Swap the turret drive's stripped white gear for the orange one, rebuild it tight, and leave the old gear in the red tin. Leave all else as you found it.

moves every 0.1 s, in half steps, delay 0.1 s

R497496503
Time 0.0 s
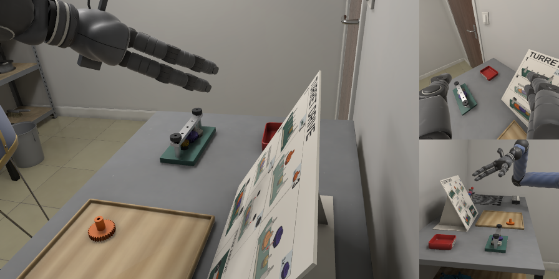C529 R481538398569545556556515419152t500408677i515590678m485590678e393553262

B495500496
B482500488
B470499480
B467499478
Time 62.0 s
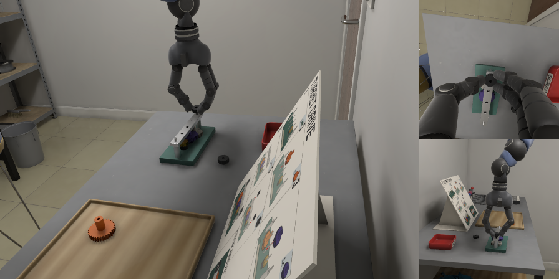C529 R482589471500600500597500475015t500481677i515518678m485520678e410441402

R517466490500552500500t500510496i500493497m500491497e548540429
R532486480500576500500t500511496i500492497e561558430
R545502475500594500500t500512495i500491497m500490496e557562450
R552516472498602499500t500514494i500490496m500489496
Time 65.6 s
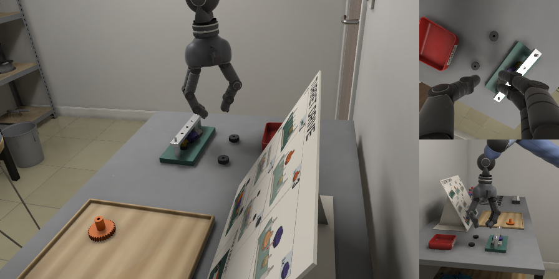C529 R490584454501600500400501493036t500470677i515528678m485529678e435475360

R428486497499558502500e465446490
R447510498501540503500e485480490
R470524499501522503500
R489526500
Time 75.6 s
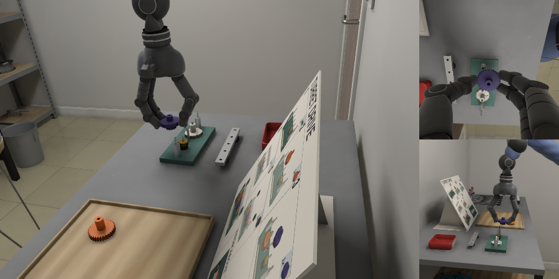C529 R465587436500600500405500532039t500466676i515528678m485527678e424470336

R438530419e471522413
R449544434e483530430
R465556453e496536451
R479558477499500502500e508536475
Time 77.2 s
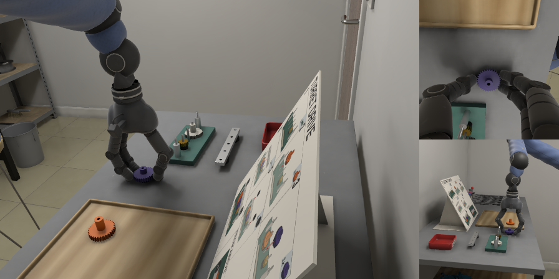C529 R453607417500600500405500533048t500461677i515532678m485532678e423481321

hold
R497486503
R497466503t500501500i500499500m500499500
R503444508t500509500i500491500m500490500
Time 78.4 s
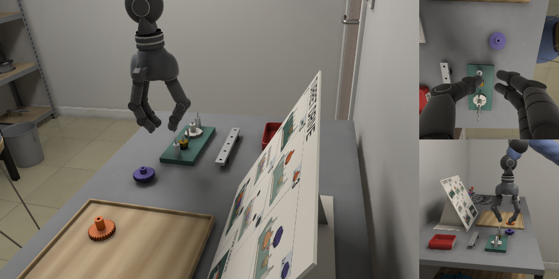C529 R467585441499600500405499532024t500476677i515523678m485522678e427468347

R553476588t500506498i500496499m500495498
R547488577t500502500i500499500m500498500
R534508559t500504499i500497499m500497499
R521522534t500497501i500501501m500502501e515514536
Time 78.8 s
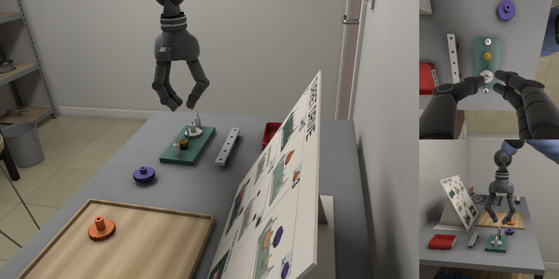C529 R478581458499600500405499532017t500480676i515520677m485519677e432469364

R507526514e511514515
R499518504
hold
R497500501
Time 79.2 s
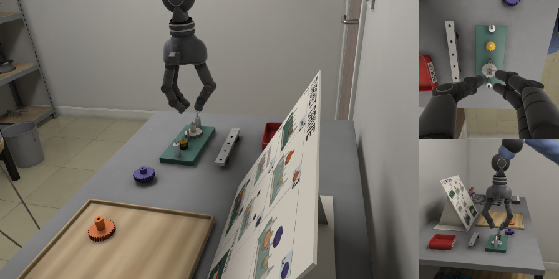C529 R480586461499600500405499532020t500478676i515521678m485520678e433471366

hold
hold
R500518500
R503538499
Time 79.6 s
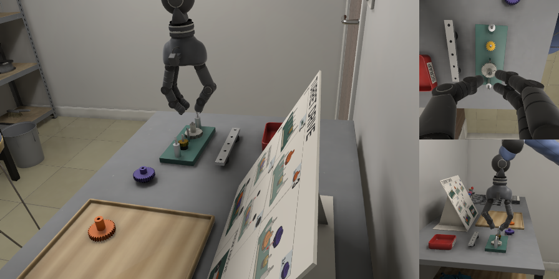C529 R480587461500600500405499532021t500478676i515521678m485520678e434472366

R504552500
R502550501
R497540503
R497526503t500503500i500495499m500496500
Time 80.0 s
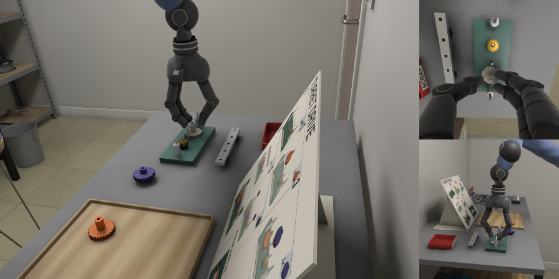C529 R481598461499600500405499532021t500478676i515521678m485520678e437478366

R497514501t500504500i500494499
Ri500495500m500495500
Rt500504500i500496500m500495500
R499496502501498498500t500504500i500496500m500495500
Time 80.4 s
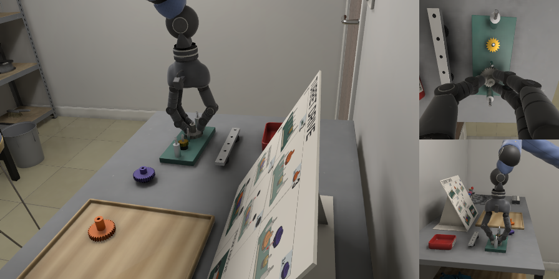C529 R480600461499600500405499532011t500482676i515516678m485515678e438479366

Rt500504500i500495500m500495500
R499496502498500499500t500504500i500495500m500495500
Rt500504500i500501500m500495500
Rt500501500i500498499m500499499
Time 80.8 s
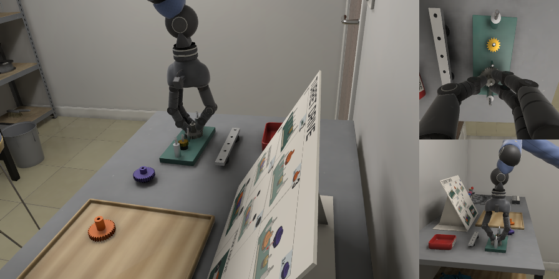C529 R481600461500600500405500532004t500486677i515513679m485511679e438479367

R497498501t500503498i500496498m500498498
Rt500505497i500492497m500496497
Rt500504498i500494498m500497499
hold
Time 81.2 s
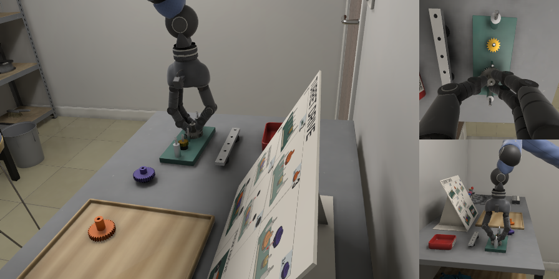C529 R481600461500600500405500532002t500486676i515512678m485510677e438479367

R499494502
R499478502m500497499
R497460501t500504499e489480500
R497444501e483470500
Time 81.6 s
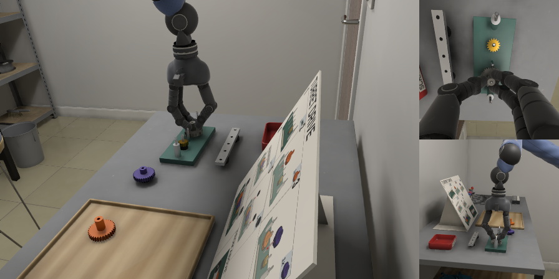C529 R481596461500600500405500532002t500486676i515512678m485510678e436477366

R502438501t500505498i500494498m500496499e484470502
R522436498e485472505
R546442493t500506498e490480513
R576464483i500494498e500496522
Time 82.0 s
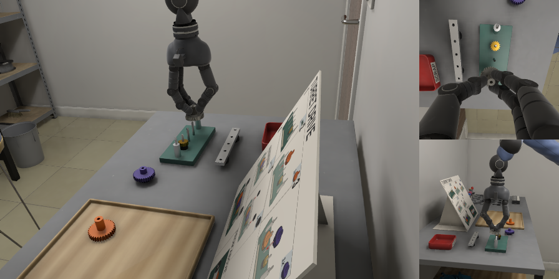C529 R485584460500600500405500532002t500486676i515512678m485510678e433470367

R597490479m500496498e511512530
R609504477t500507497m500495498e519522538
R609504475e521526545
R609502475e520528551
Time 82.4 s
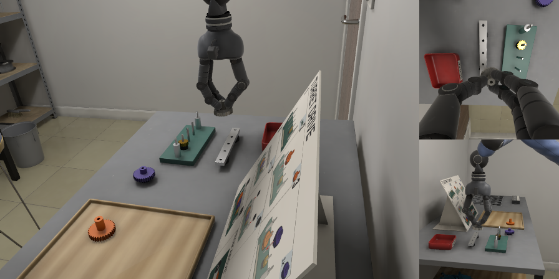C529 R507583455499600500405499532001t500487676i515512678m485509678e435473375

R607502476e522532558
R606504478e522538567
R600506478
R580516483
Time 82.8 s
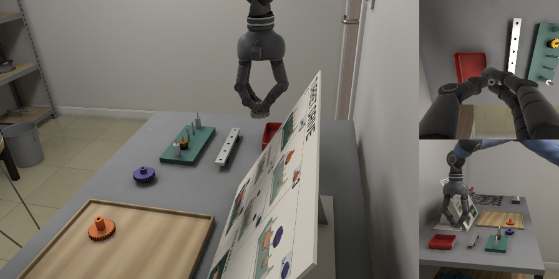C529 R530584450499600500405499532001t500487676i515512678m485509678e439480387

R555528488
R526534493
R508530497
R499516502
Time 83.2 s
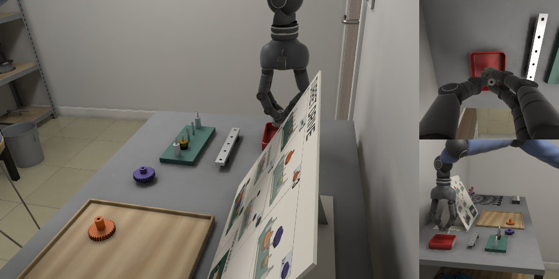C529 R538591448500600500405499532001t500487676i515512678m485509678e442486392

hold
hold
hold
hold
R502514501
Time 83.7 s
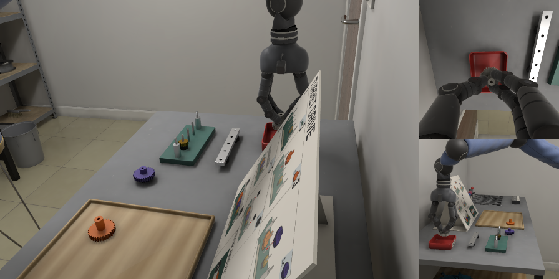C529 R538592449500600500405500532001t500487676i515512678m485509678e442486391

R506532500
R506544502
R501540503
R497530501
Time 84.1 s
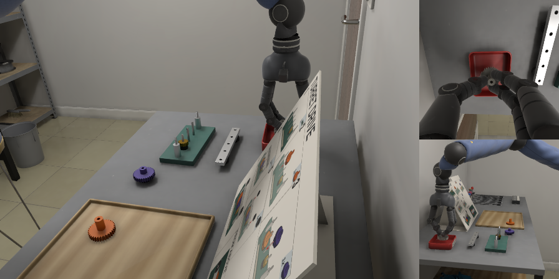C529 R539599449500600500405500532001t500487676i515512678m485509678e444492392

R497522501
R497512501
Rt500506498
R497500501t500502499i500497499m500499499
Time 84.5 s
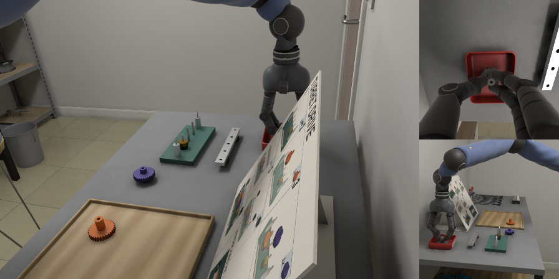C529 R539603449500600500405500532001t500487676i515512678m485509678e445493391

Rt500496500i500504500m500506500
Rt500491501i500509500m500511501
Rt500491501i500509500m500512501
Ri500507500
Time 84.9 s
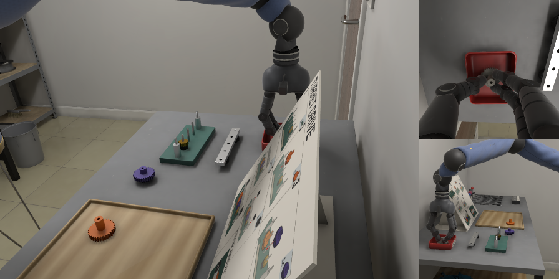C529 R539604449500600500405500532016t500479677i515519678m485518678e445494391

Rt500498500i500503500
hold
Rm500499500
R497494501i500499500m500499500
R496476500
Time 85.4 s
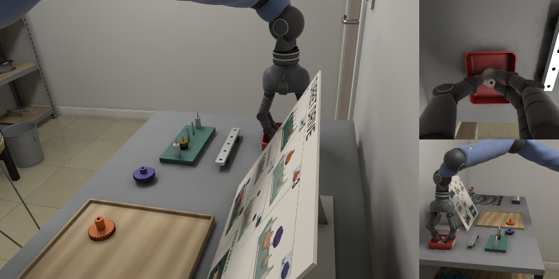C529 R539603449500600500405500532021t500477677i515521678m485521678e445494391

R491456496
R474438483
R451436465e480448449
R423452445e473444407
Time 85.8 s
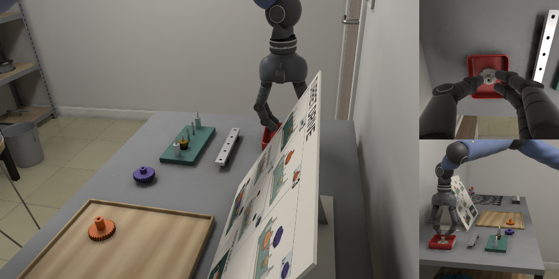C529 R534593445501600500405501532021t500477677i515521678m485521678e442485384

R399472429e470454378
R390488421e466466365
R388492420e460474370
R386492419e457480377
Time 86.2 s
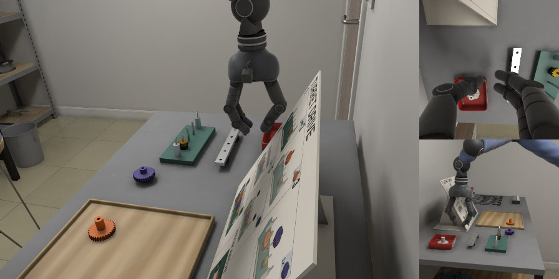C529 R513589429502600500405502532021t500477677i515521678m485521678e433475356

R386492419e453486382
R386490419e448488384
R388492420e445492390
R388492420e440496392
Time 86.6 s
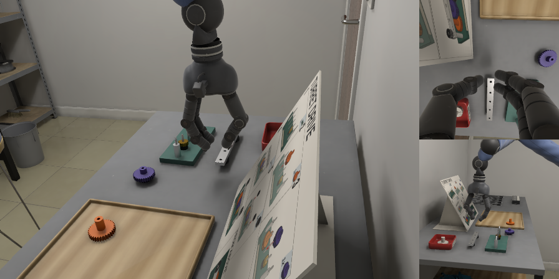C529 R490588411502600500405502532021t500477677i515521678m485521678e422471330

R388492420e437500395
R386492419e432504397
R386492419e426506399
R388492420e421510401
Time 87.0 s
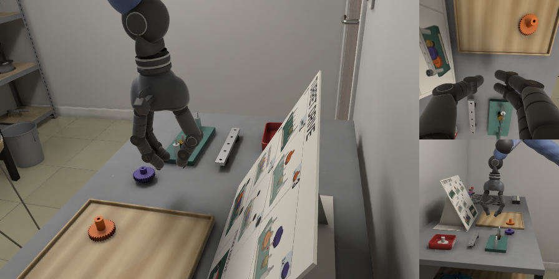C529 R467587394502600500405502532021t500477677i515521678m485521678e406471307

R390492421e418514404
R394492425e419518411
R405496431e424522420
R424508448e444526436
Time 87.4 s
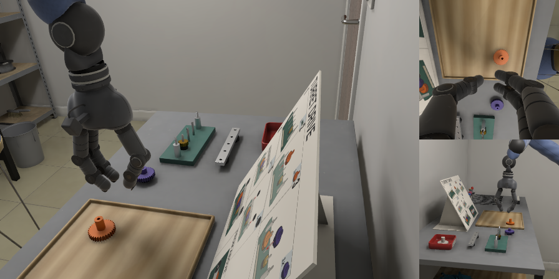C529 R446586377502600500405501532021t500477677i515521678m485521678e389474288

R446522463e466530456
R471530482e490526477
R490530494e504520491
R497516501
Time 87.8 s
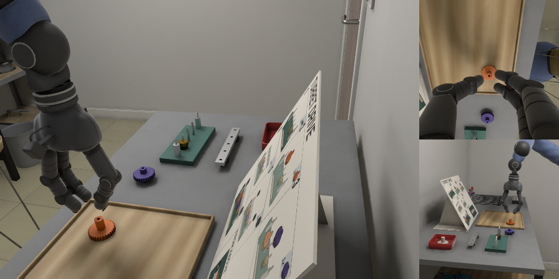C529 R439591372501600500405501532021t500477677i515521678m485521678e385478282

R499504502
hold
hold
hold
R503510508
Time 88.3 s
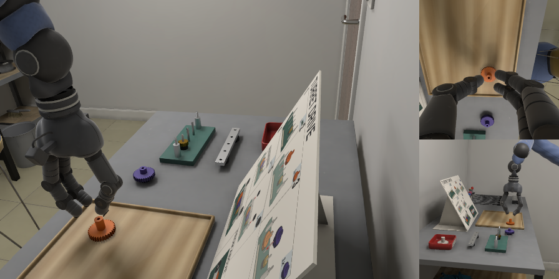C529 R439592372500600500405500532021t500477677i515521678m485521678e386478282

R511524511
R509534510
R502536505
R497530501
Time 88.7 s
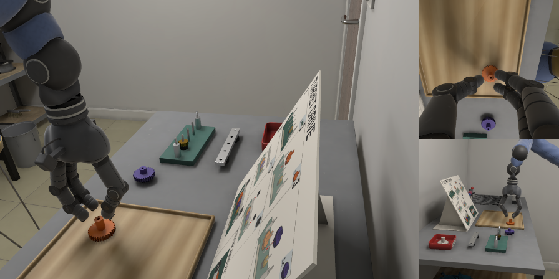C529 R441598373500600499405500532021t500477677i515521678m485521678e390481284

R496520500t500505500i500496500m500496500e503514493
R497508501i500495500m500495500e500506496
R499502504500502500500t500505500i500495500m500495500e500504496
Rt500505500i500495500m500495500
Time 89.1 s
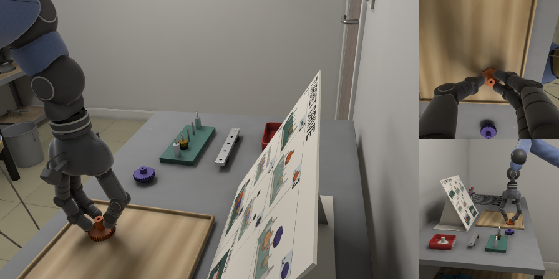C529 R441602373500600500405500532013t500482677i515517678m485517678e391482284

R497498501500498500500t500505500i500495500m500495500
R497496501500498500500t500505500i500495500m500495500
Rt500501500i500495500m500494500
R499498502500502500500t500502499i500499499m500498499
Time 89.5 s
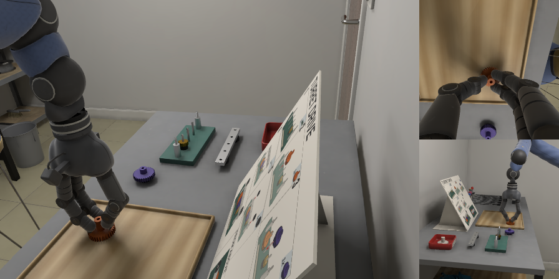C529 R441602373500600500405500532005t500486677i515513678m485513679e391482284

Rt500506497i500497498m500496498
R497498501500500500500t500510496i500494497m500494497
Rt500511495i500493497m500493496
Rm500493497
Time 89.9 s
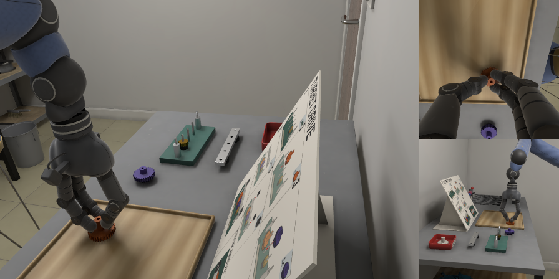C529 R441602373500600500405500532002t500488676i515512678m485511678e391483283

Rt500509496
R499494502
R500476504
R502456512
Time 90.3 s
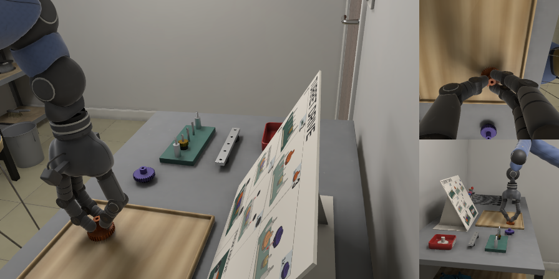C529 R441602373500600500405500532000t500488676i515512678m485511677e391482283

R513440533e504466523
R524436557e523456546
R536450581e545458566
R544468595e561466579
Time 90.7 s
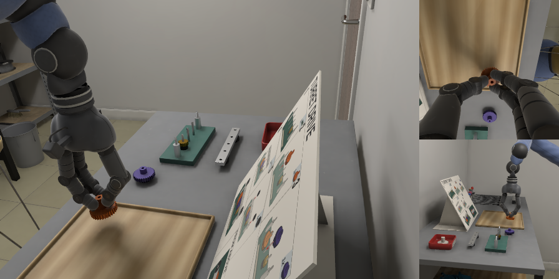C529 R444590381500600500405500532000t500488676i515512678m485511677e395473293

R547478603e565472585
R547480603e562478586
R546480605e560484587
R547480603e557486588
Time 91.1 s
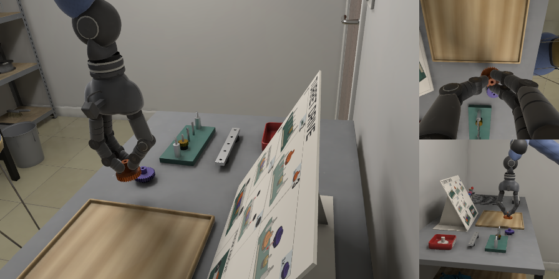C529 R454586402499600499405500532000t500488676i515512678m485511677e408467313

R546482605e553490588
R547482603e549492591
R547482603e545494592
R547480603501502498500e542494593
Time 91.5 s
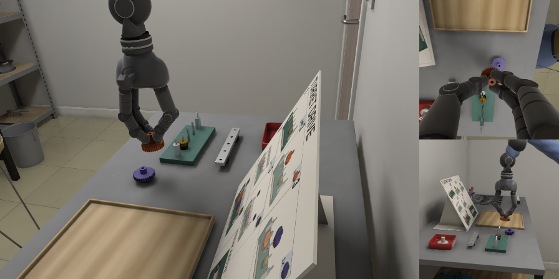C529 R464582424499600499405499532000t500488676i515512678m485511677e419464334

R546480605e539498596
R546480605e536500597
R545482602e533502595
R544484595e528504591
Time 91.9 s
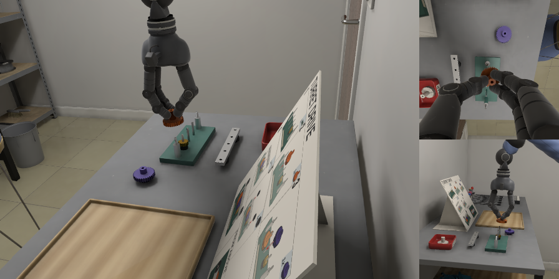C529 R474579446499600499406499533000t500488676i515512678m485511677e426463355

R535500579e526512575
R524516557e523520555
R511526530
R502526512
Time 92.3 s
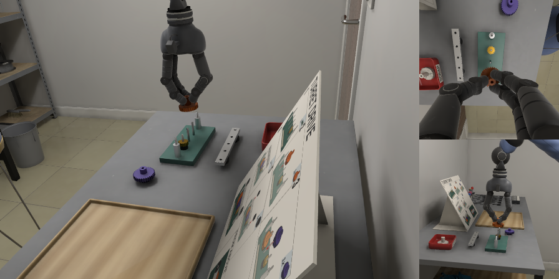C529 R480580461499600499406499533000t500488676i515512678m485511677e430465368

R497516501
hold
hold
hold
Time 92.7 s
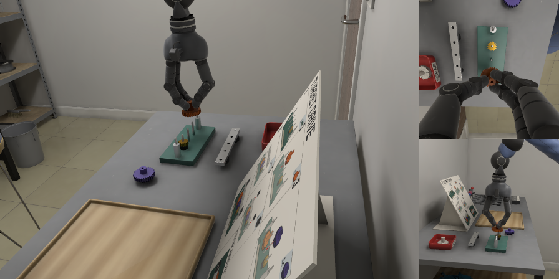C529 R481583461500600500406500533000t500488676i515512678m485511677e431467368

hold
R499512502
R499526504
R499530504
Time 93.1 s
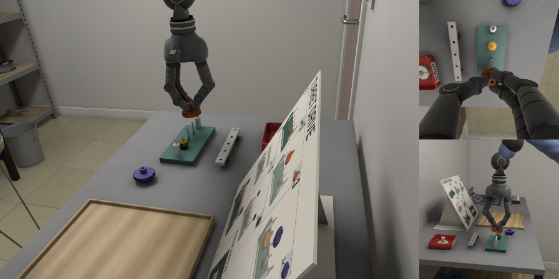C529 R481586461500600500406500533000t500488676i515512678m485511677e432469368

R499524502
R497518501
R497514501
hold
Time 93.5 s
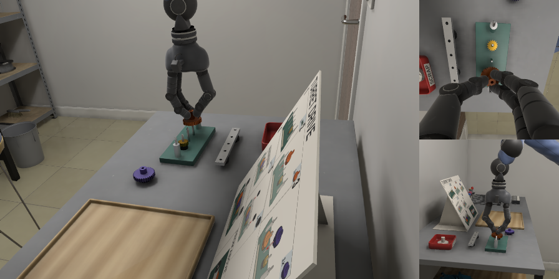C529 R481591461500600500406500533000t500488676i515511677m485511678e434471368

hold
hold
R499512502
R499526502
